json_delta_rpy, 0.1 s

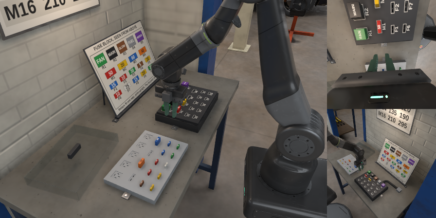R 474 -149 68, 0 -1 -100, -98 18 -1, 21. Base. Camera 279 631 653, 23 -79 -58, -96 -27 -1

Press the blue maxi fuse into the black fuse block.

{"arm": {"position": {"x": 4.3, "y": 23.0, "z": -1.6}}}
